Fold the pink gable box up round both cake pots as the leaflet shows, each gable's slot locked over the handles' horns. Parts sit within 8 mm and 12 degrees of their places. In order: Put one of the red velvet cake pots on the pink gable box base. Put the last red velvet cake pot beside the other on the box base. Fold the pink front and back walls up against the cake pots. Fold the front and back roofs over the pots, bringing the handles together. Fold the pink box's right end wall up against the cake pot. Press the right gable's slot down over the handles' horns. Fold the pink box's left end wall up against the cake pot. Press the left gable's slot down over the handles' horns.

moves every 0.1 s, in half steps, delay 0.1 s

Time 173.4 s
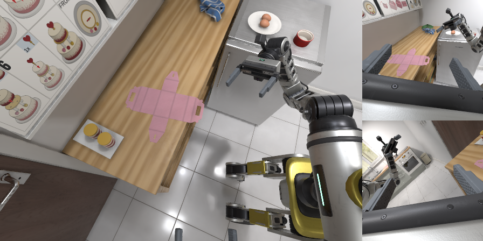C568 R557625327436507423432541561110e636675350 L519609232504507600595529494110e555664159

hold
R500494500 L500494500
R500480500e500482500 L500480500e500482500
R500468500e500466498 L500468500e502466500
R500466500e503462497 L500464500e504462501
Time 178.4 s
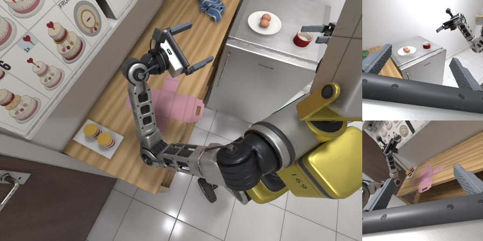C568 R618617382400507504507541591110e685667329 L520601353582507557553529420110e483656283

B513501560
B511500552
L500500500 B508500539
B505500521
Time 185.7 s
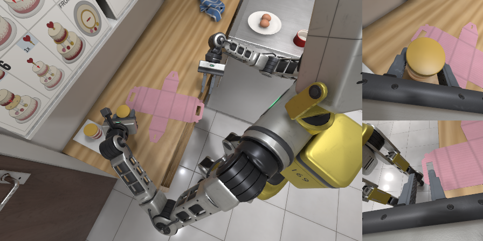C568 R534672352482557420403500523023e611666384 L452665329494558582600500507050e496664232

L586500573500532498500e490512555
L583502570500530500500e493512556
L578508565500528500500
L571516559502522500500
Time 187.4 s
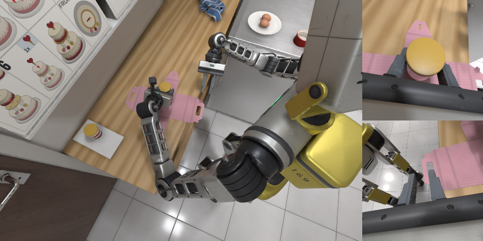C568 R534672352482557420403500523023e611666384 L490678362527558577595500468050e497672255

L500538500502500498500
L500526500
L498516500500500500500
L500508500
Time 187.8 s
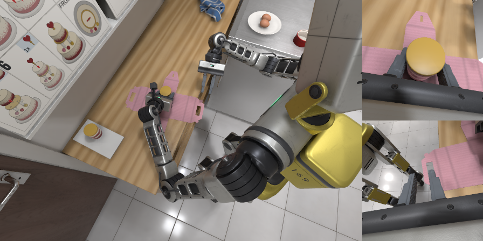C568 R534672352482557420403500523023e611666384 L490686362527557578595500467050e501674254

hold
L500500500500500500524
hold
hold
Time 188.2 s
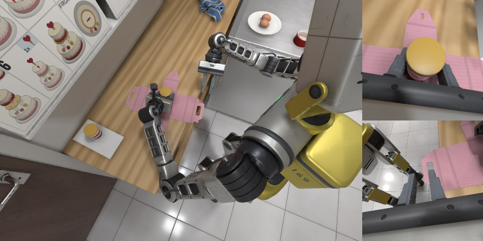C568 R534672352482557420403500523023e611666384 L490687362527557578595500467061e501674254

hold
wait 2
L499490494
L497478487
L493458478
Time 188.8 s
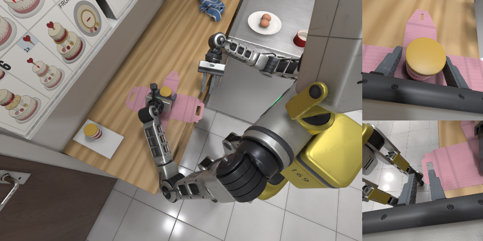C568 R534672352482557420403500523023e611666384 L490686361527557578595500467074e501674254

L488440471
L481434465500498500500
L472438461500496500500e481482477
L455454455500490500500e486484470
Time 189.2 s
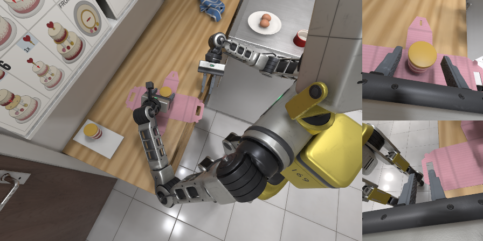C568 R534672352482557420403500523023e611666384 L487674355526557578595500468074e496670250

L436474449500482500500e491484459
L420490445500478500500e496486454
L410500445500474500500e501488457
L406504444500472500500e503488460
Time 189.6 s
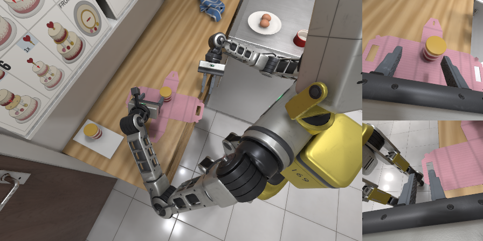C568 R534672352482557420403500523023e611666384 L474667344517557580598500480074e494667241

L407504442500474500503e504488464
L407504440500474500500e503488470
L407502442500472502500e502488474
L407502442500472502500e499488479
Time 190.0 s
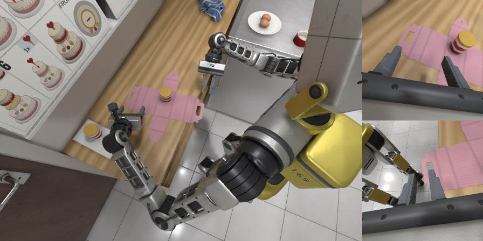C568 R534672352482557420403500523023e611666384 L453668331500557582600499500077e495664233

L407504440498472500500e497490485
L407504440498472500500
L409502440500472500504
L412502443500474500500
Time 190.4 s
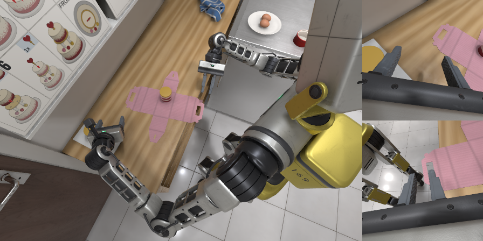C568 R534672352482557420403500523023e611666384 L433669317483557580598500521077e494662230

L421502449500478502500
L443502462500482502500
L465500476500488500500
L482500490
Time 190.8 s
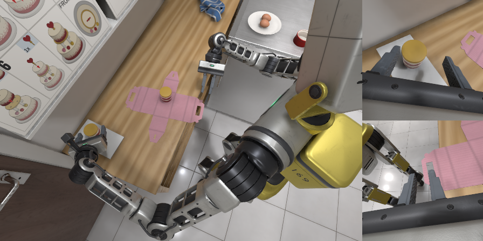C568 R534672352482557420403500523023e611666384 L416669306469557576593500537081e492659229

L494500499500498500503
hold
hold
hold
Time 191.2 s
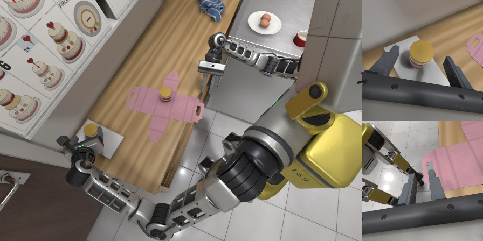C568 R534672352482557420403500523023e611666384 L414669305467557575592500540084e492658229

hold
L499508504
L498520508
L495534515e502514519
L491544521498502502500e500516527
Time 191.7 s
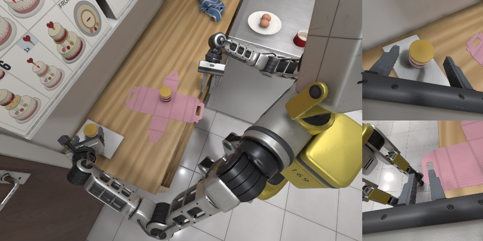C568 R534672352482557420403500523023e611666384 L414671306468557575592500540084e492659230

L488548524
L488544524500500500500
L491536523
L491526521
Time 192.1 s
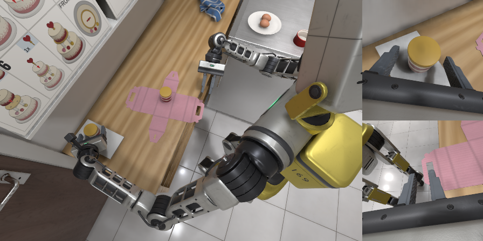C568 R534672352482557420403500523023e611666384 L412681311468558575592500539084e492662236

L493518515
L496510509
L499504504
hold
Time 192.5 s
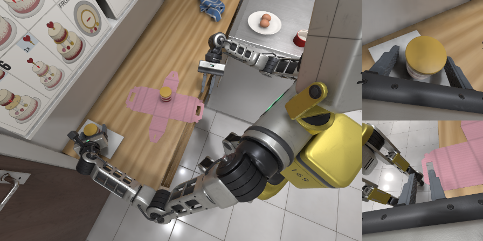C568 R534672352482557420403500523023e611666384 L410685314468558575592500539084e491663239

hold
L500500500500500500463
hold
hold
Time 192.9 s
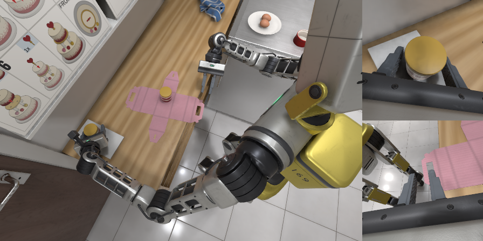C568 R534672352482557420403500523023e611666384 L410686314468558575592500539055e491663239

hold
hold
L500500500500500500495
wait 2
L502490500
L504476501500502500500
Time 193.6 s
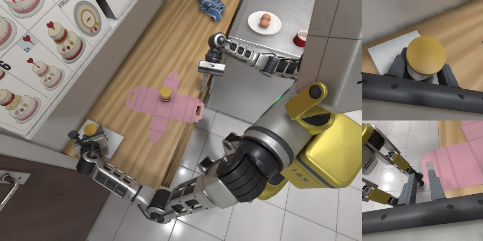C568 R534672352482557420403500523023e611666384 L410685314468558575592500539049e491663239

L508452502
L513434505500504500500
L523430509502508500500e489486493
L533436516502512500500
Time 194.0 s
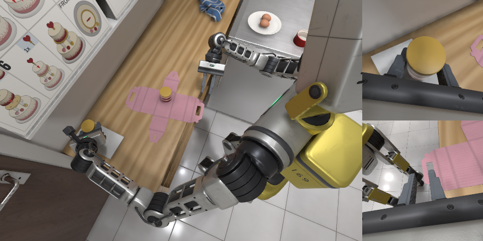C568 R534672352482557420403500523023e611666384 L412674315470558576593500537049e489660237

L554454523500516500500
L573472529500522500500
L588488536500528500500
L595496540500532498500e512514501
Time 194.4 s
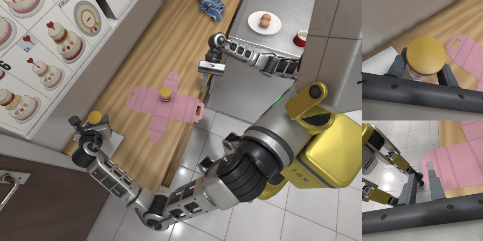C568 R534672352482557420403500523023e611666384 L426665321481557580597501523049e489659235

L599500541500534498500e513516505
L600500539500534500500e511514507
L602500538500534500500
L600500537500532500500
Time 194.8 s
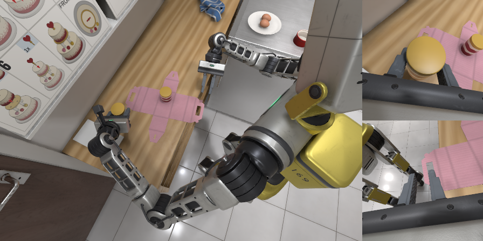C568 R534672352482557420403500523023e611666384 L448665330501558582600500498049e491662236

L598502539500532498500
L596502538500530498500
L591508535500524500500
L581512531502516500500e516520518
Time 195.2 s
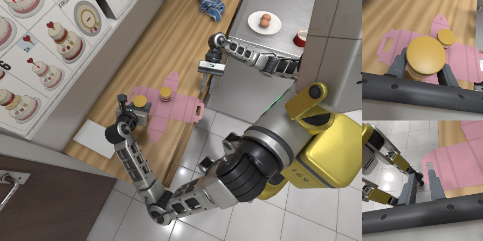C568 R534672352482557420403500523023e611666384 L469666338520558579597500475049e492664238

L570516526502510500500e521522515
L558518523500506500500e518518512
L542514516500504500500
L524508510
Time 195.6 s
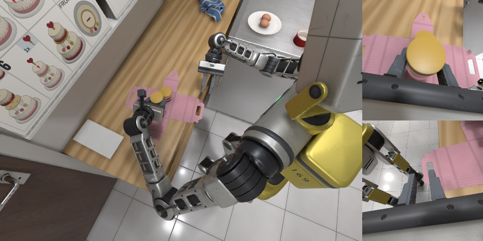C568 R534672352482557420403500523023e611666384 L484670344526557578595500468049e496668241

L511504505
hold
hold
hold
L498506500
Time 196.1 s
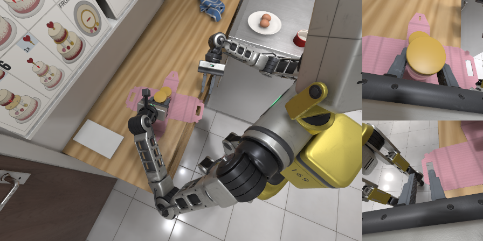C568 R534672352482557420403500523023e611666384 L486670345526557578595500468049e497669242

L498516500
L500534500498502500500
L500546498
L500552498
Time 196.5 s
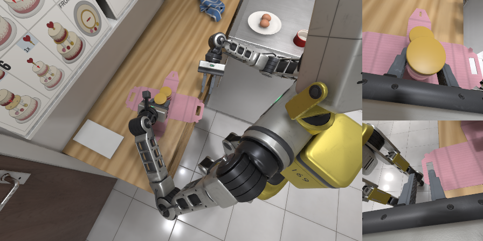C568 R534672352482557420403500523023e611666384 L486676345527558577594500467049e498670241

L500552500
L500540500
L500526500
L500514500
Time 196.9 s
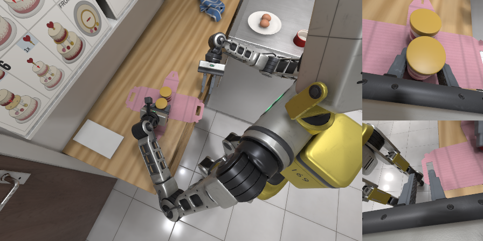C568 R534672352482557420403500523023e611666384 L486686345527558577594500467049e502672240

L500508500500500498500
hold
L500500498500500500525
hold
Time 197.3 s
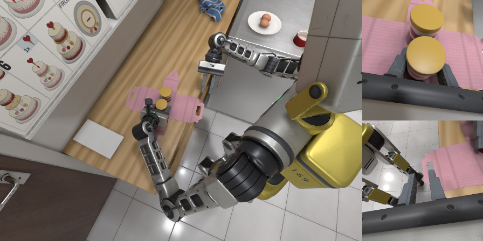C568 R534672352482557420403500523023e611666384 L486687345527557577594500467049e503672240

L500500500
hold
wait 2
R500502498 L499490496
R499504494 L496480491
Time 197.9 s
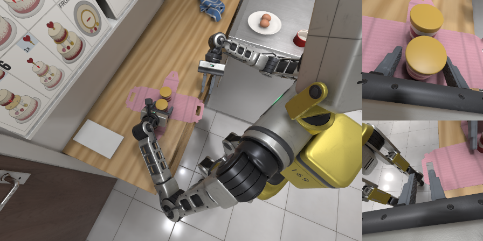C568 R534672352482557420403500523023e611666384 L486687345527557577594500467074e503672240

R498510489 L492462480e492492490
R497514487 L490446473
R497516485 L486438472
R496516483 L479438475
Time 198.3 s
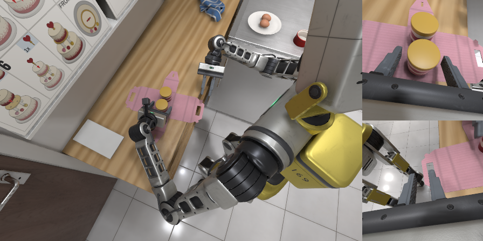C568 R534674350482557420403500523023e611667383 L485679341527557577594500467074e501670237

R496516483 L465452490500498500500
R495518485e500512484 L449468509500496500497
R495518485 L430486527500496500500
R496518483 L419500541500496500490
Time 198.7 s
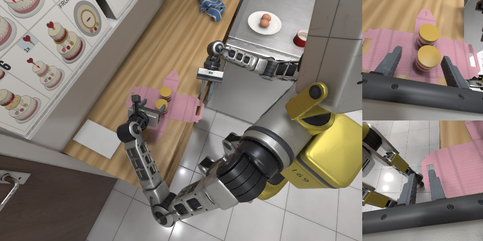C568 R533678347482557420403500523023e611669380 L477668339526557578595500469071e494666238

R496518483 L418510547500494500500
R496518483 L420520545500492500487e480494563
R497516485 L424534544
R497514487 L429546543500494502489
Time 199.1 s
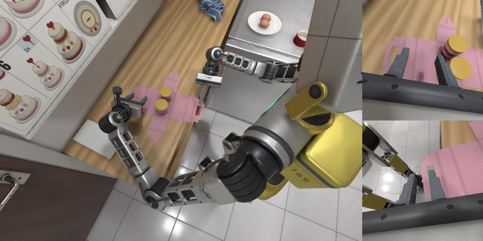C568 R532682343482557420403500523023e611671378 L459670348523557579596499472048e488663251

R496510491 L438552539502494502500
R497506493 L447554533502494502486
L462542524
L476526515500496500500
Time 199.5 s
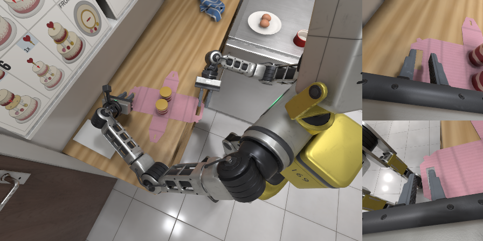C568 R531684341482557420403500523023e611672377 L445681356520557580597500476023e485661263

L490512506
L498504502
hold
hold
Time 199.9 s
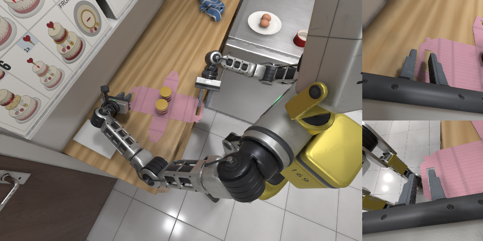C568 R531684340482557420403500523023e611672376 L442684358519557580597500477023e485660266

R500504498 L502504502
R499510494 L501510506
R498518489 L502518511
R496522489 L503520513498500502500
R498520491 L504520509
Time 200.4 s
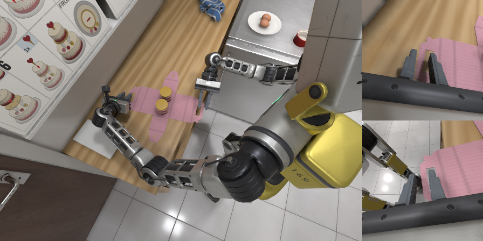C568 R531686339482557420403500523023e611672376 L442686360519557580597500477023e485660267

R499516494 L503516507
R499512496 L500512502
L500506502
R500502500
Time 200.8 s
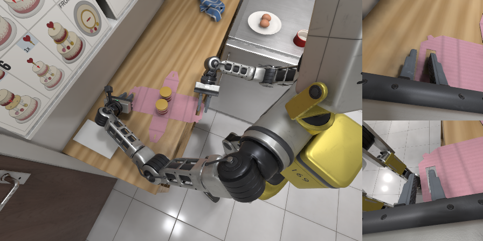C568 R531690338482557420403500523023e611673374 L443689361519558579597500477023e486660269

L500506500500500500500
R500502502500500502487 L500506500500500500486
hold
hold
hold
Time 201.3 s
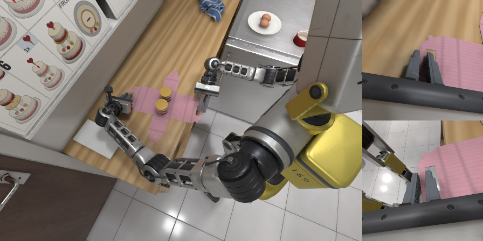C568 R531690338481557420403499523012e612673374 L443689361519557580597500477012e486660269

hold
R498500500500500498497
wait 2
R500500500
R500496500500500498500 L500502500499500504500
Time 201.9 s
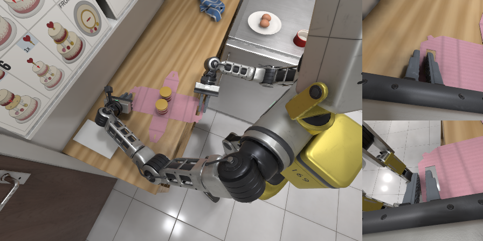C568 R531690338482557420403500523012e611673374 L443689361519557580597500477012e486660269

R500490500499500494500 L500496500500500508500
R496482499497502485500 L502484502503502515500
R495472497493504476500 L505470505507504524500
R491462494490506471500 L509464506507506530500e510512482
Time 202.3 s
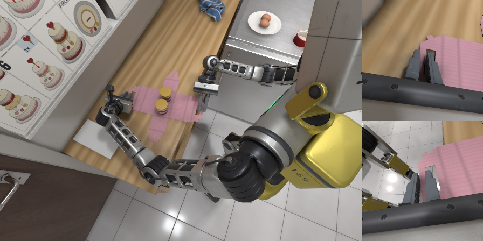C568 R530687337485557419403509524012e609672375 L443687362514558580597509476012e486661267

R488462489491508467500 L512462509509508533500
R484462488491508467500 L516460510511510533500
R482462490489508467500e461478510 L519462508511510533500
R479464493489510467500e464474514 L521464509511510533500
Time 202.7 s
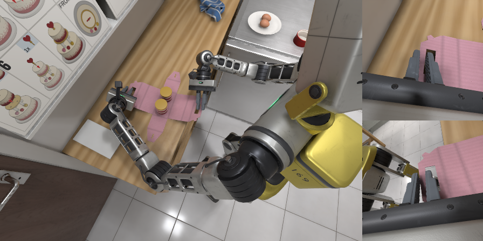C568 R528679335495554416410534527012e601669376 L446679363505554584589535472012e488663263

R477466495489510467500e463476508 L523466507511510533500
R475466494487510466500 L525466506513510532500
R474466496487510468500 L528468504513510532500
R474470498487510468500e468472507 L528470502513510532500
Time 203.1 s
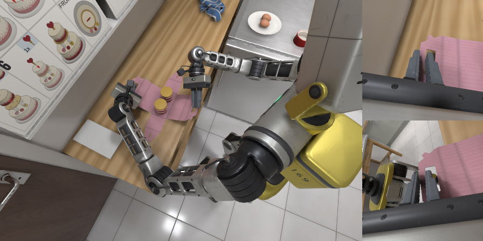C568 R523671334502546411425559529012e592664378 L451671365498547588575559471012e490666259

R473472500488510471500e471470510 L527474500512510529500
R475478501489508477500e475480502 L523478499511508523500
R484486500493506484500 L516486500509506516500
R492494500496504491500 L508494500504504509500
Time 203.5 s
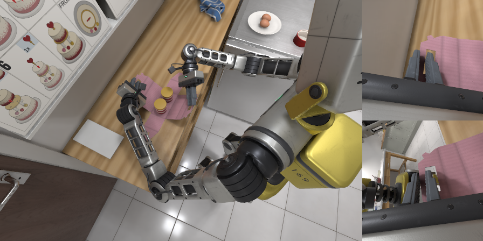C568 R517665334505537407440576527012e586658378 L456665365494538592559576473012e492667255

L504498501
R498500500500500500522 L502498500500502500522
hold
hold
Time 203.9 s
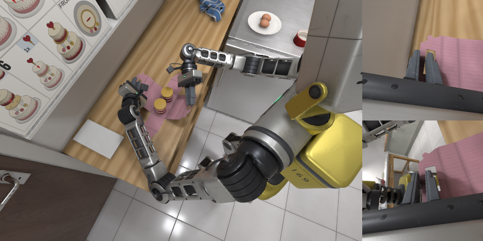C568 R517665334505536407443578527012e584658378 L457665365495537593557578473026e493668254

hold
hold
hold
R502502500502500502500 L498502500498498498500
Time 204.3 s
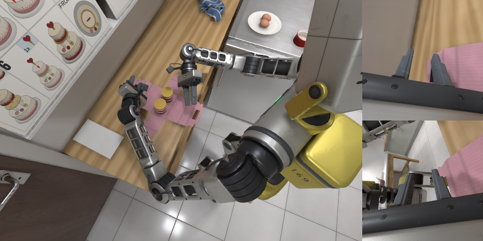C568 R517665334505536407443577527034e584658378 L457665365495537593557578472034e492668254

R502504500503500507500 L498504500497498493500
R502508500507500514500 L498508498493500486500
R502512500511500523500 L495512497489500477500
R504516501512500527507 L493516494486500472507
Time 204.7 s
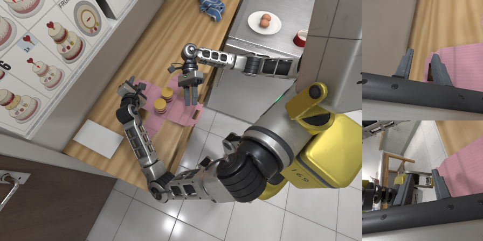C568 R517666334502540409437571530034e586658379 L457666365497541591563572470034e492667254

R504518501514500530500 L493516494486500470500
R504518501515500532514 L493518494485500468519
R504516499515500532500 L493518494485500468500
R504516501515500532512 L493516494485500468511
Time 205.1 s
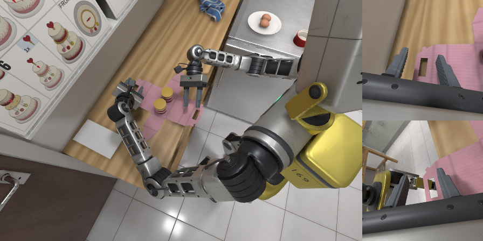C568 R518670334492549413422551537053e591661380 L455670364508550586578551463053e488664258

R504516501515500532500 L495518495483500467500
R504516501515500534512 L493518494483500467512
R504516501515500532500 L493516494485500468500
R504516501515500532512 L495516495485500468512
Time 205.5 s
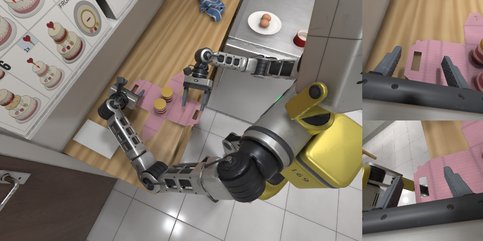C568 R519673334478555420412525541077e599664381 L453674362522556580587525459076e485661262

R504518501515500532500 L495516495485500468500
R504520501515500532512 L494520492485500468512
R504524501515500532500e540522487 L492524488485500468500
R502528502515500532508 L492528488485500468508
